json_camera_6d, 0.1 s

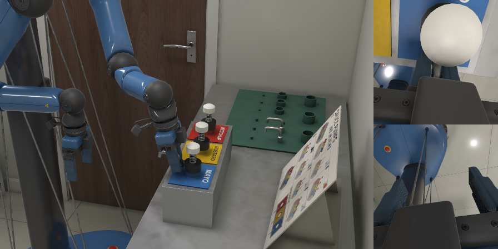R -327 131 1524, -1 88 47, -25 45 -86, 94. L -27 117 1427, 22 89 40, -25 45 -86, 17. Base. Camera 925, 1 -88 -47
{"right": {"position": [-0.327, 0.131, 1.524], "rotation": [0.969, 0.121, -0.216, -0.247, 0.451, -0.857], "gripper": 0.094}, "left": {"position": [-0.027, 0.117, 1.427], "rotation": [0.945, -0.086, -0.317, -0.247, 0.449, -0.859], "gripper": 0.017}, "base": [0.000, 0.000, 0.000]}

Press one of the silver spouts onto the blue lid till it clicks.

{"right": {"position": [-0.327, 0.131, 1.524], "rotation": [0.969, 0.121, -0.216, -0.248, 0.451, -0.858], "gripper": 0.094}, "left": {"position": [-0.027, 0.122, 1.429], "rotation": [0.945, -0.083, -0.316, -0.247, 0.451, -0.857], "gripper": 0.000}, "base": [0.000, 0.000, 0.000]}
